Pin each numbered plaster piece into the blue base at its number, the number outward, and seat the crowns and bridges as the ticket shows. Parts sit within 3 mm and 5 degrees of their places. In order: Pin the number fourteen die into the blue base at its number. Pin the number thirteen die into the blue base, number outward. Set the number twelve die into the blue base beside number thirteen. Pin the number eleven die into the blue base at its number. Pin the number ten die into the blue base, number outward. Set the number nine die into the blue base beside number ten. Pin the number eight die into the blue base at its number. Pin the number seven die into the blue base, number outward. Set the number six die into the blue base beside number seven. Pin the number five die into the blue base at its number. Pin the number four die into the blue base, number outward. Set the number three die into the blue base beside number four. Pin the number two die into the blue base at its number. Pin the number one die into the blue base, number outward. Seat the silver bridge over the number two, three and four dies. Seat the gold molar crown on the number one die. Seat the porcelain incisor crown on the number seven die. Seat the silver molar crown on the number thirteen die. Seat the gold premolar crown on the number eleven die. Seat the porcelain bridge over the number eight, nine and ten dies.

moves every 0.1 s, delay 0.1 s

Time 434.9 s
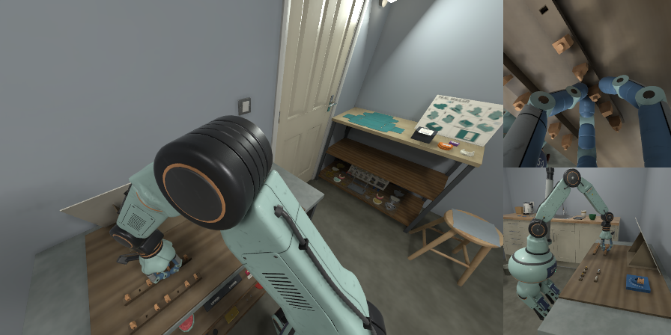C538 R433653307500600500533500594012t500492647i520512647m491505646e493531287

R499498500
R499496500i498499499
R500494500
R501494500m502500499
R500494500
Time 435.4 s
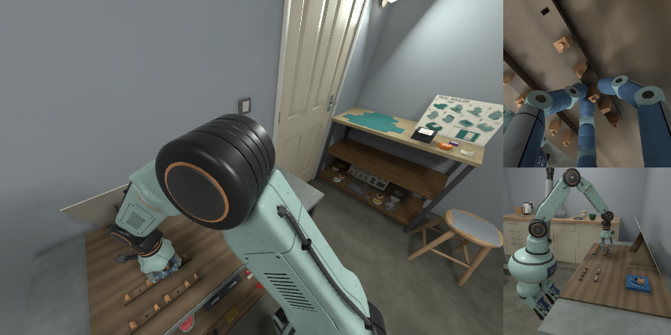C538 R433651307500600500533500594011t500492647i519511647m491505647e494531287

R499494500
hold
hold
hold
R501493501m501499500
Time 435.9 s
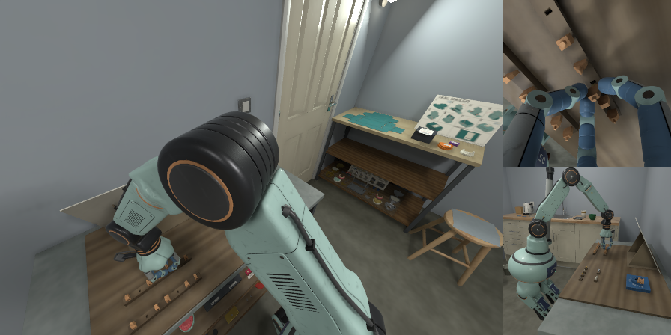C538 R432649307500600500533500594011t500492647i519511647m491505646e495530286

R502486502500499500500
R507481509500497500500m501499499
R513480518500495500500
R521485532500491499500i499499500
R528494544500487499500
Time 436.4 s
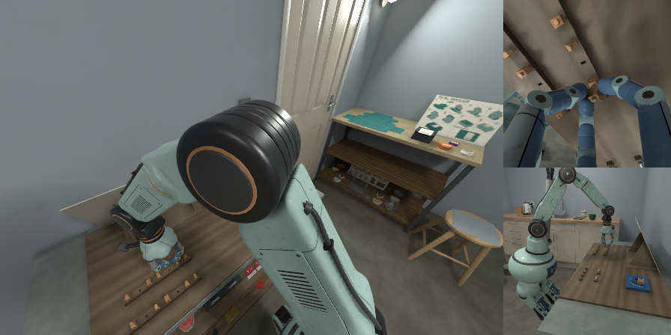C538 R437641313500600500527500596011t500492647i519511647m491504646e500527286

R533499552500484499500
R534500557500483499500i498499499m501500500
R532500557500484499500
R531500558501483499500
R529500559501483499500
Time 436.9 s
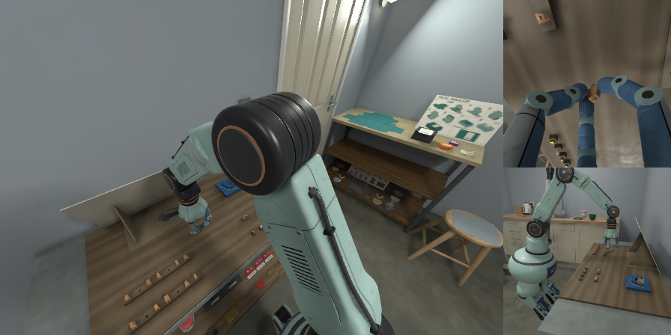C538 R455640343501600500497500600011t500492647i519511647m491505646e506527295

R527500560500483499500
R526501562500483499500
R525501563501483499500
R523501562501484499500
R521501563501483499500
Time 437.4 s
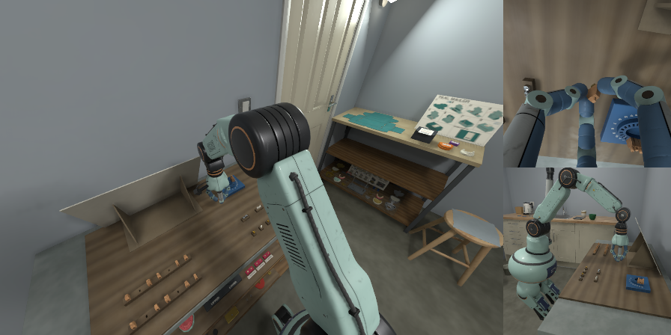C538 R469640376502600500466501594011t500492646i519511646m491505646e508534310

R519501563501483500500
R516501561501484500500
R514501554501486499500
R510501542501489499500
R506501527501493499500
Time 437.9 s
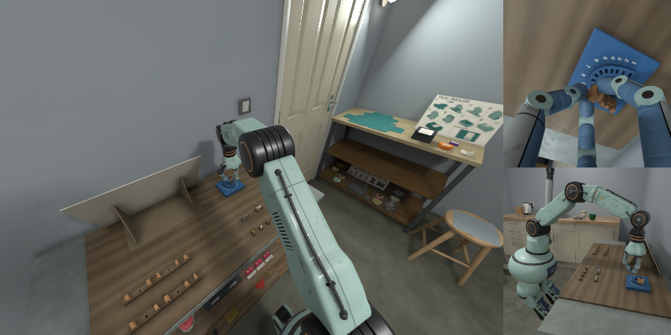C538 R479640408503600501440501580011t500492646i519511646m491505646e509552329

R502501514501497500500
R500500505
hold
hold
hold
R500503499501506500500
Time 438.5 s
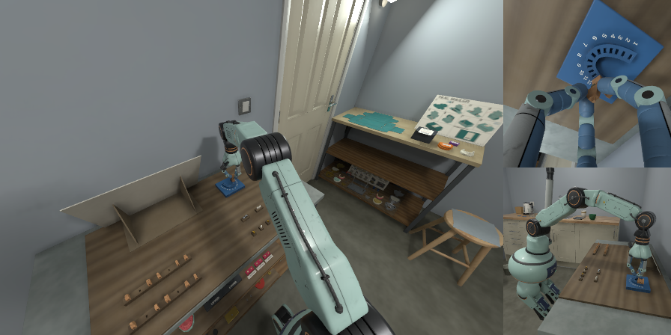C538 R480640414503600502437501577011t500492646i519511646m491505646e510559334

R500507498501512500500
R500509498500509500500
R500510500
R500510501
R500509502
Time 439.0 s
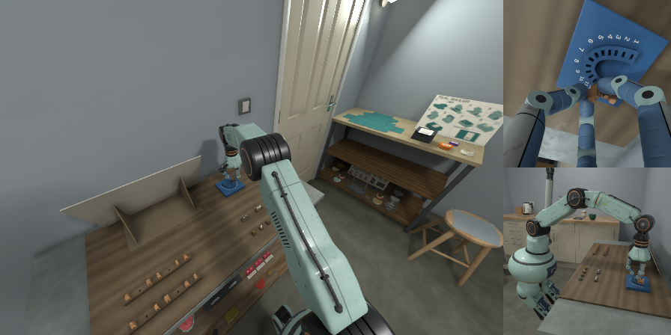C538 R480644413503600502446500584011t500492646i519511646m491505646e509559335

R499506502
R499504501
R500502500
R500502500
R500503500
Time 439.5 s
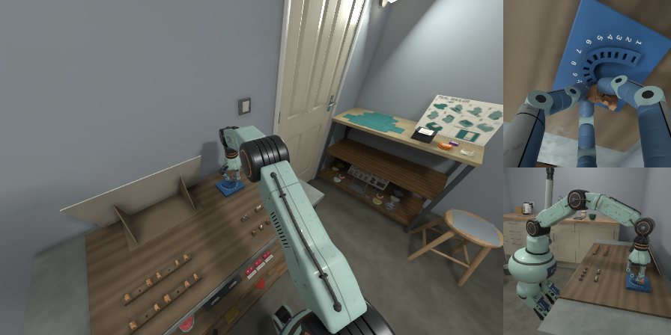C538 R480647414503600502446500584011t500492646i519511646m491505646e509561336

R500504500
R500504500
R500504500
hold
hold
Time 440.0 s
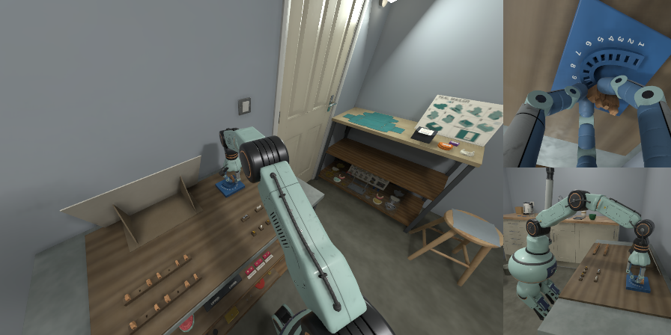C538 R480649414503600502446500584011t500492646i519511646m491505646e509562336

hold
R500501500t500499500i499500500m500501500
Rt500491500i502501500m494504500
Rt500484500i504503500m488508500
Rt500482500i505503500m486508500
hold
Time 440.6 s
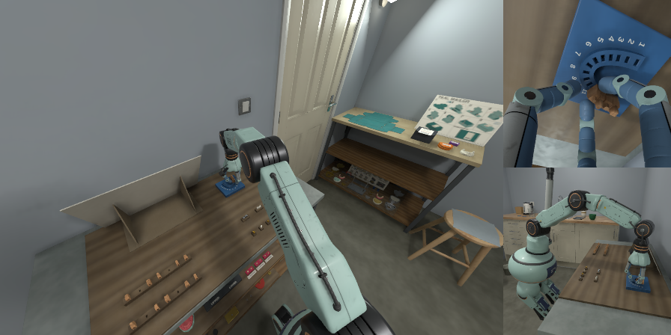C538 R480649414503600502446500584026t500480646i521512646m483510646e509562336

hold
R500494500
R500487500
R499481497
R498480492500502500500
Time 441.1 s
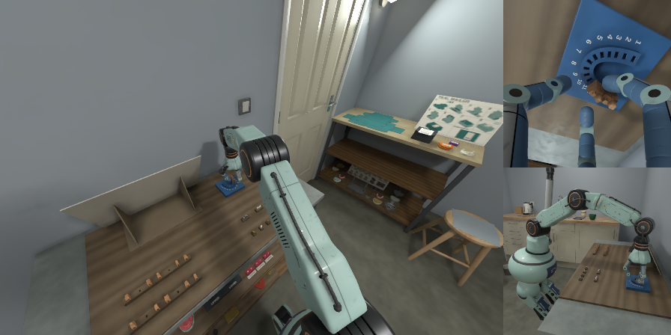C538 R479646414503600502446500584040t500472646i524514647m476514646e509561335

R495487478500504500500
R490494464500506500500
R485498451500509500500
R481499441500511501500
R478499437500512501500
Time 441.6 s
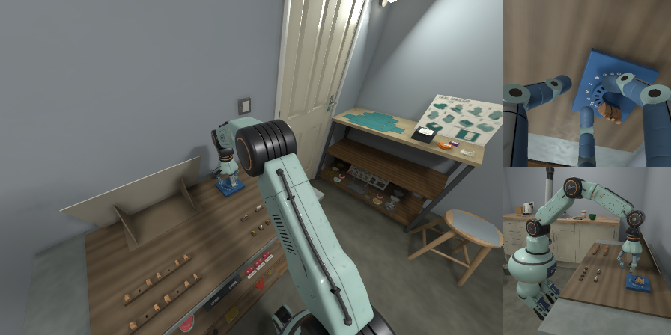C538 R474641395503600502456499590040t500472646i524514647m475514646e508547325

R478499439499512500500
R476500439499512500500
R473500439499512501500
R472499440499512501500
R471499440499512501500
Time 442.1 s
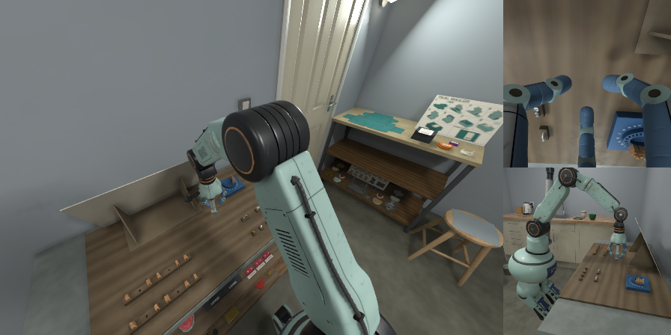C538 R461641361502600502478499598040t500472646i524514647m475514646e507532306

R469500442499512500500
R467500443499512500500
R465500443499512501500
R465500444499511501500
R463500445499511501500
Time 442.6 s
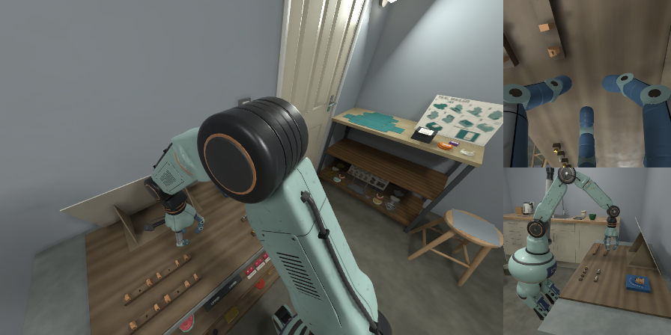C538 R443641329502600501501499600040t500472646i524514647m475514646e503528293

R461500447499512501500
R460501448499512501500
R459501450499512501500
R459501452499511501500
R462503456499510501500
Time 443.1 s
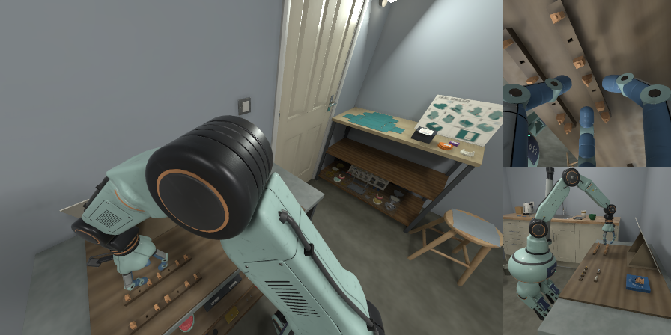C538 R422641300501600501523499597040t500472646i524514647m475514646e493530284

R471509469499508501500
R481516481500505501500
R490521490
R497522497
R500518500
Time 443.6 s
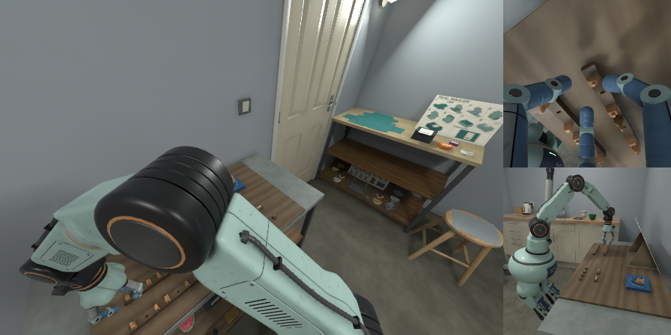C538 R410648287500600501533499594040t500472646i524514647m475514646e482537279

R501513500
R500507500
hold
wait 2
Rt500504500i496498500m504498500
hold
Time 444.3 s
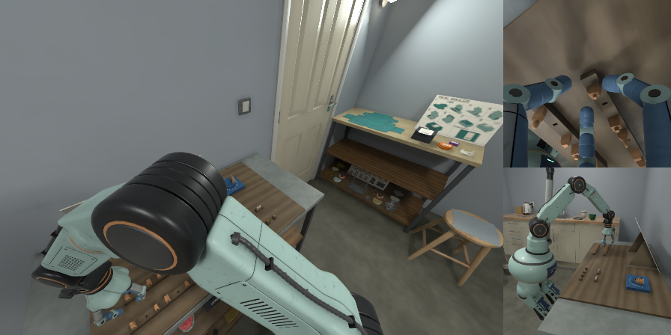C538 R410653287500600500533500595040t500472646i524514647m475514646e480539279

Rt500504500i496498500m504498500
Rt500504500i496497500m504498500
Rt500504500i496497500m504498500
Rt500504500i500500499m504498500
Rt500504500i501501499m504498500
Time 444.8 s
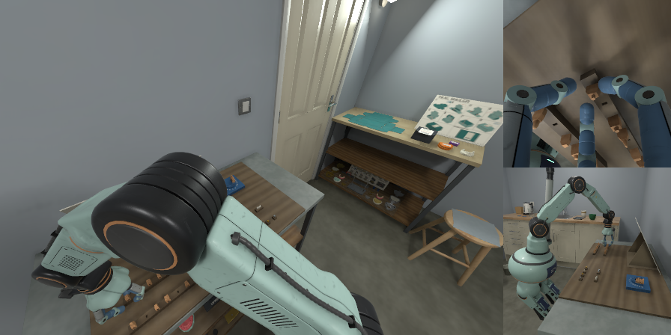C538 R410653287500600500533500595028t500478646i520511647m481511647e480539279

Rt500504500m504498500
Rt500504500m504498500
Rt500504500m504498500
Rt500504500m504497500
Rt500504500i501500500m504497500
